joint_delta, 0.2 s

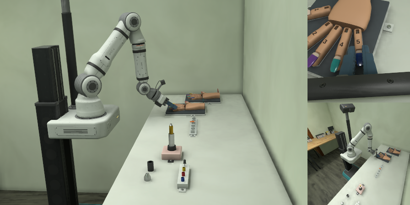R joints -41 36 141 18 -51 -2, 472 284 49, 74 32 -58, 40 -92 0, 11. Torso joints 494. Base. Camera 661 -1678 581, -15 96 -25, 99 14 -4

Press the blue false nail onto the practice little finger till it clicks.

R501496497502520495489
